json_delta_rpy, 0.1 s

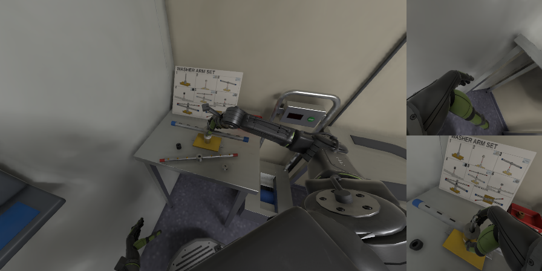R 538 -267 946, 24 36 -90, 82 -57 -1, 42, tips 15 18 124, 23 75 126, 5 74 125, -10 43 56, -22 42 50. L 321 131 686, 51 -76 -41, -75 -62 23, 96, tips 15 12 123, 21 -106 124, 4 -106 125, -13 -107 122, -28 -104 102. Base. Head -24 45. Camera 94 -35 1415, 64 -29 -71, -41 -91 0

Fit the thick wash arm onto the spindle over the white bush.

{"right": {"grip": 0.63, "thumb": {"thumb_x": -0.1, "thumb_y": 1.1, "thumb_z": -0.1}, "index": {"index_x": -0.1, "index_y": -1.7, "index_z": 0.0}, "middle": {"middle_x": 0.8, "middle_y": -2.7, "middle_z": -0.1}, "ring": {"ring_x": 0.0, "ring_y": -1.0, "ring_z": 1.0}, "little": {"little_x": 0.0, "little_y": 1.0, "little_z": -1.0}}}
